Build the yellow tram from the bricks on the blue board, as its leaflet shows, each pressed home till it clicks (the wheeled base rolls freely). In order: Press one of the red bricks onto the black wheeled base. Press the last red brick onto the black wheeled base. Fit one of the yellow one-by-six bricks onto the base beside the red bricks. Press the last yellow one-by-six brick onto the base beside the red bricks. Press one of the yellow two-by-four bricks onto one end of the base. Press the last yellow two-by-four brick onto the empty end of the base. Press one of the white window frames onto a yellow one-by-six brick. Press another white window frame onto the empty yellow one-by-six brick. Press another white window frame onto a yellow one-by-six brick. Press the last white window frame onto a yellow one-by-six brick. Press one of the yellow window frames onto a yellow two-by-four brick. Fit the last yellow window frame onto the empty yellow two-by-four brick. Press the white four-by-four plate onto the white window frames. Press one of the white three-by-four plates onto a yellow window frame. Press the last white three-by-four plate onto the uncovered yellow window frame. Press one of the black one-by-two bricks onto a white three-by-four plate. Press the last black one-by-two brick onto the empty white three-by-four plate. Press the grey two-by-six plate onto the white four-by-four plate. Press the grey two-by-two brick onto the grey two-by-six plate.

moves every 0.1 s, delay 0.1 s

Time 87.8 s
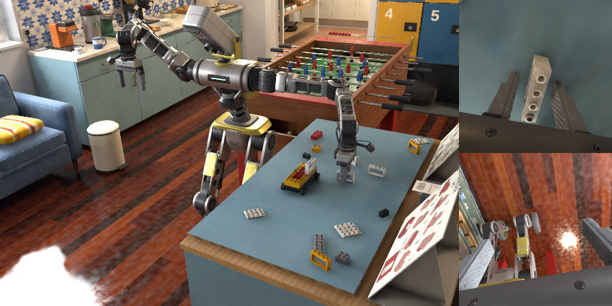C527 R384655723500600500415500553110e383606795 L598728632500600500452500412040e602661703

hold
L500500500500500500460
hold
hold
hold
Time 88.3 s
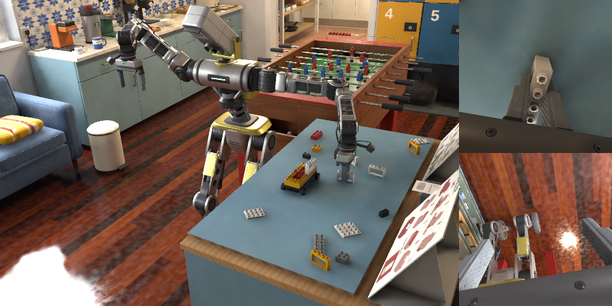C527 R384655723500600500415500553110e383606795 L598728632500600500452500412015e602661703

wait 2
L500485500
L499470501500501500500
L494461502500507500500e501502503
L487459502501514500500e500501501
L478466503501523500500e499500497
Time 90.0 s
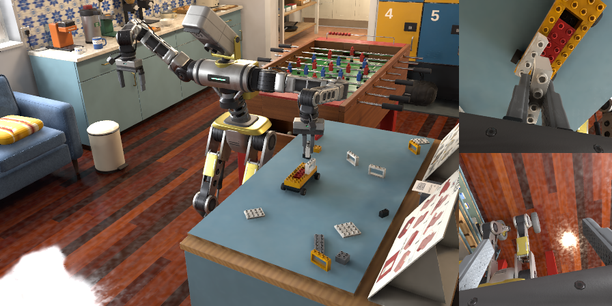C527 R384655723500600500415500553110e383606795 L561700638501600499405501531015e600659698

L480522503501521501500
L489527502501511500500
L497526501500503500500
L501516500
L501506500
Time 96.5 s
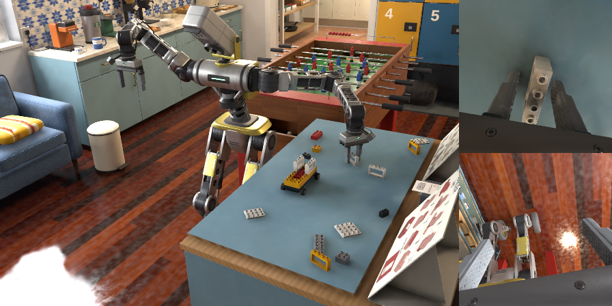C527 R384655723500600500415500553110e383606795 L614728669500600500406500466040e605665740

L500500500
hold
hold
hold
L499484499
L497469498500501500500
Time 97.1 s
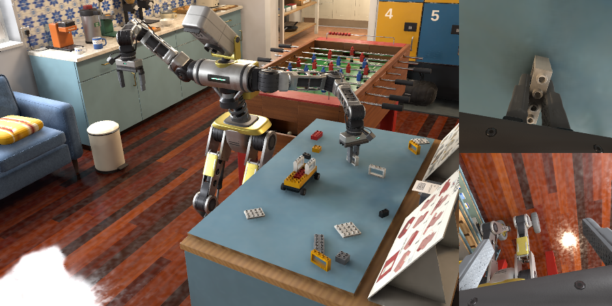C527 R384655723500600500415500553110e383606795 L614728669500600500406500466015e605664740

L486464491500506500500e502491493
L473465482500511500500e503493483
L460470474500515500500e503496474
L452477469500517500500e503495466
L448482467500519500500e501494458
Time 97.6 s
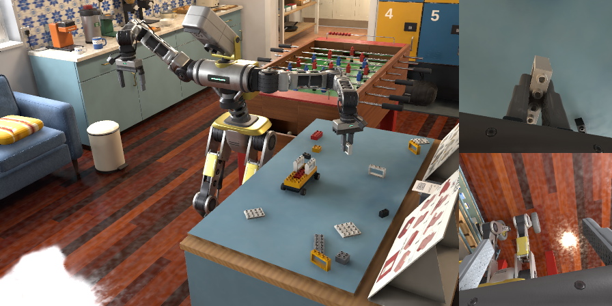C527 R384655723500600500415500553110e383606795 L602711661500600500402500481015e606660733

L447485466501520501500e498497454
L447486465500520501500e494495450
L447487465500520500500e489495447
L447487466500520500500
L447488466500520500500
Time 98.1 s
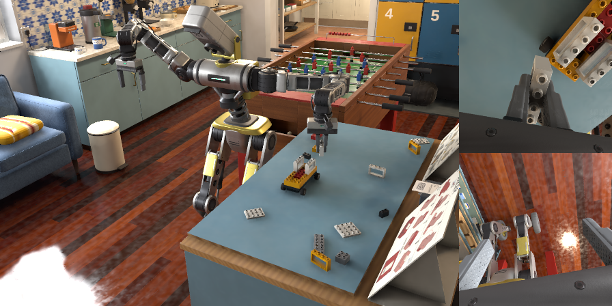C527 R384655723500600500415500553110e383606795 L573702643500600500402500519015e604657707

L449493467500519500500
L452499469499518501500
L463513476499514501500
L476525484499509500500
L489531492499505500500
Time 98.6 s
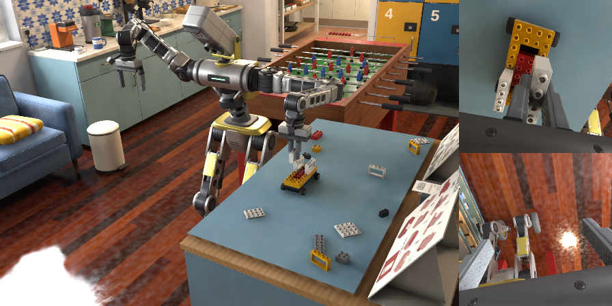C527 R384655723500600500415500553110e383606795 L546701626500600500414500551015e591655682

L497529498
L501517500
L501505500
hold
hold
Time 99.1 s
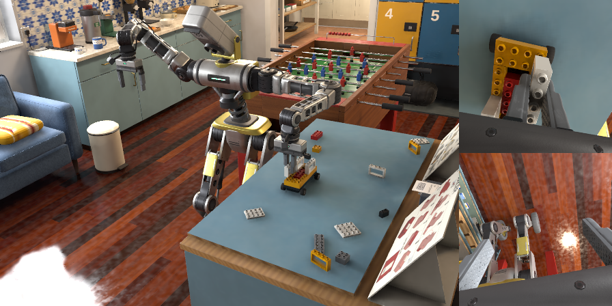C527 R384655723500600500415500553110e383606795 L543712624500600500416500555015e589656680

hold
L503501504500499500500
L505503508
L504504507
L502504503
L501503501
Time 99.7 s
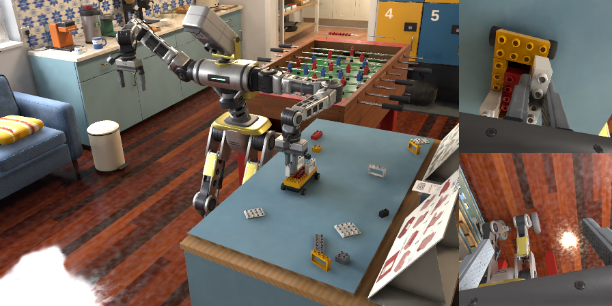C527 R384655723500600500415500553110e383606795 L545713626500600499416500554015e591656682

L501503500
L500503500
L500504500
L500506500
L500509500
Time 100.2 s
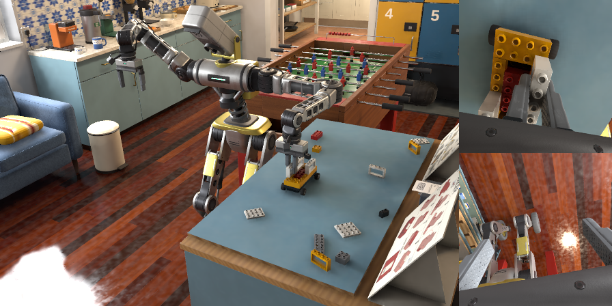C527 R384655723500600500415500553110e383606795 L545714626500600500416501554015e591656682

L500509499
L500510501
L500509501
hold
hold
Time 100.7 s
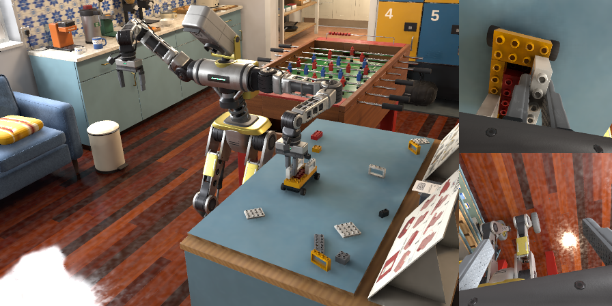C527 R384655724500600500415500553110e382606795 L545716626500600499416501554015e591656682

L501505501
L501501501
hold
L500500501500500500510
L500500500500500500508
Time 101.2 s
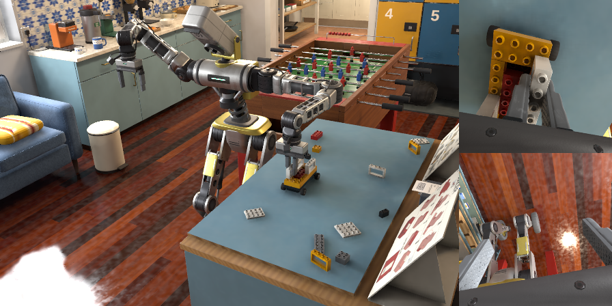C527 R384655723500600500415500553110e382606795 L545716626500600499416500554015e591656682

hold
L500500500
hold
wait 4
L500485500
L501470500
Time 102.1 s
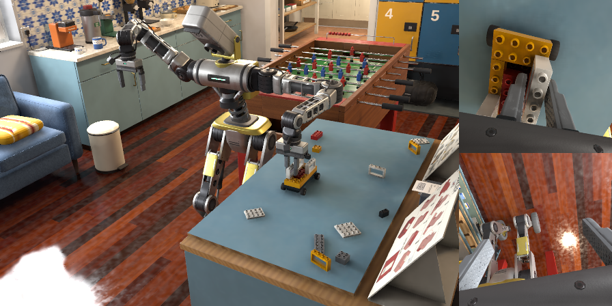C527 R384655723500600500415500553110e383606795 L545716626500600499416500554023e591656682

L504460501500497500500
L512459502501493500500
L531471504501485500500
L548488507500476500517
L557502510500471500500e519504532
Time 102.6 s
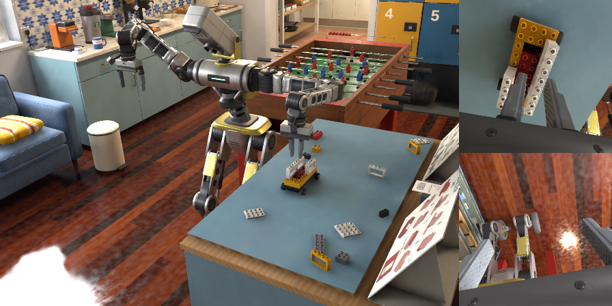C527 R384655723500600500415500553110e383606795 L552697627500600500410500543023e594655685

Re500503500 L561509510500470500500e517506532
Re499501500 L561513510500470500500e514505530
L560514510500470500500e510502527
L561515510500469499500e508501523
L561515509500469499500e505503518
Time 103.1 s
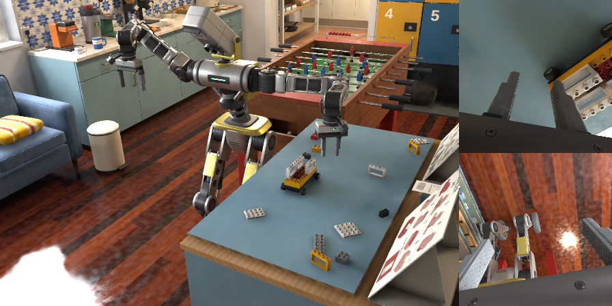C527 R384655723500600500415500553110e382607795 L585702633499600500401499487040e602657702

L561515510500470500500
L560516509500470500500
L556517509500472499500
L551516508500475499500
L539517506500481499500
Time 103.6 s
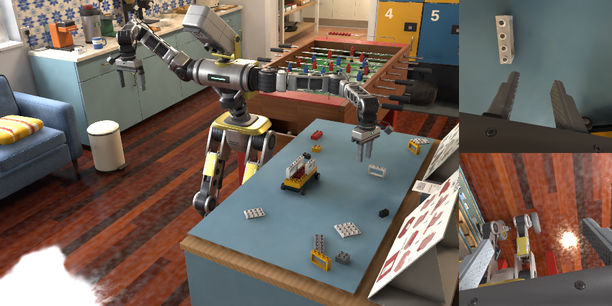C527 R384655723500600500415500553110e382606795 L618710638500600500424500435040e604657708

L525516503500487500500
L512509501500494500500
hold
L499500500500500499500
hold
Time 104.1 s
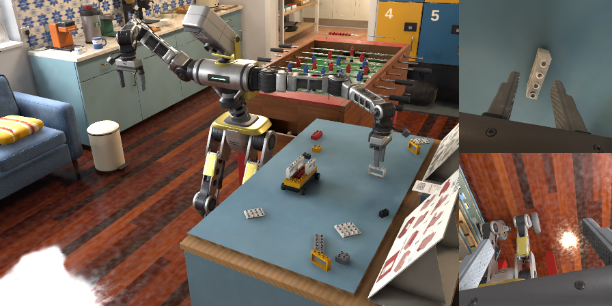C527 R384655723500600500415500553110e382606795 L631717640499600500440500420040e603657706

L500500500
L500502500500501500500
L499512499500503500500e499505500
L498522499500505500500
L498524498500504500500
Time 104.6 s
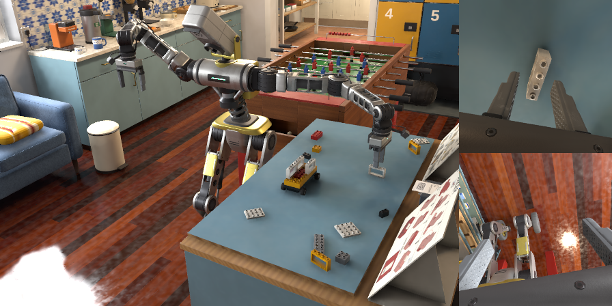C527 R384655723500600500415500553110e382607795 L631719640500600500438500421040e603658706

L499521499500502500500
L499514500
L499507500
hold
hold
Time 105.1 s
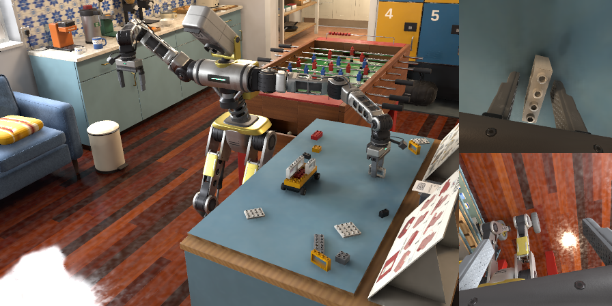C527 R384655723500600500415500553110e382607795 L630728639500600500435500424040e603659705

L500500500500501500460
L500500500
L500500500500500500500
hold
hold
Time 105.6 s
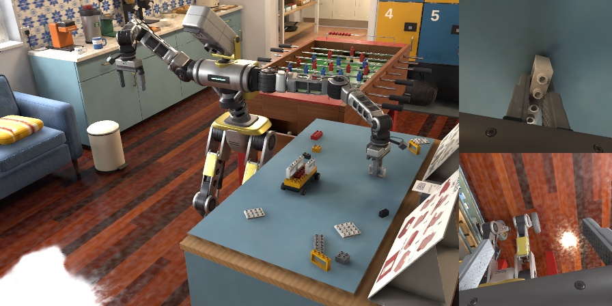C527 R384655723500600500415500553110e382607795 L630729639500600500435500424015e603659705

hold
L495485498500503500500
L486471496500508500500
L471468493500516500500
L456471489500524500500e501499501
L446475486500530500500e499502496
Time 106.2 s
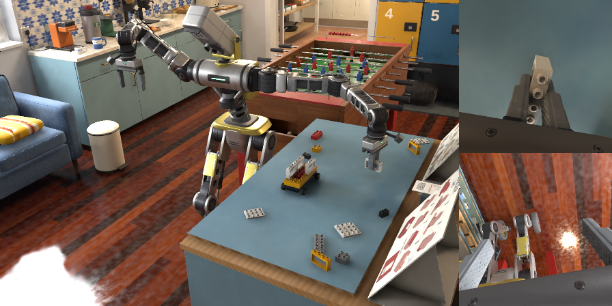C527 R384655723500600500415500553110e382607795 L623719637500600500425500433015e604658707

L440479483500533501500
L438483483500534501500
L438485484501534500500
L438485484500534500500
L438485483500534501500
